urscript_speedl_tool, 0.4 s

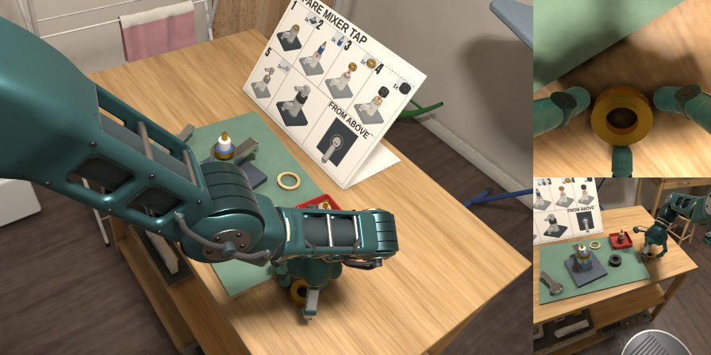R 141 758 422, 0 100 0, 86 0 -51, 59, tips 0 -38 153, 32 19 153, -33 19 153. Base. Camera 778, 7 73 68, 100 -9 0

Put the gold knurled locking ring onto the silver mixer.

speedl(in_tool([0.001, 0.001, 0.002, 0.00, 0.00, 0.00]), a=5)
rq_move(201)
set_thumb([0.000, 0.016, 0.000])
set_index([-0.015, -0.008, 0.000])
set_middle([0.018, -0.009, 0.000])
set_base([0.000, 0.000, 0.000])
